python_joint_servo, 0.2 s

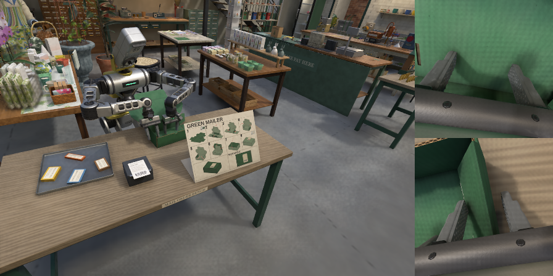R joints 88 28 -91 108 -114 88 90, 467 -74 45, 38 -6 -92, -15 -99 0, 49. L joints 86 26 -90 95 -91 90 60, 438 78 15, -5 1 -100, -15 -99 0, 75. Torso joints 298. Base. Camera 1441 -654 806, -56 61 -56, 70 71 7
right.servo_j([1.544, 0.485, -1.591, 1.886, -1.992, 1.540, 1.567])
right.gripper.move(0.049)
left.servo_j([1.503, 0.459, -1.579, 1.650, -1.592, 1.563, 1.045])
left.gripper.move(0.075)
torso.move(0.298)
base.move(0.000, 0.000, 0.000)

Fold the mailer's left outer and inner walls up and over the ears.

right.servo_j([1.543, 0.488, -1.592, 1.881, -1.985, 1.538, 1.559])
right.gripper.move(0.048)
left.servo_j([1.488, 0.452, -1.591, 1.634, -1.594, 1.555, 1.036])
torso.move(0.296)
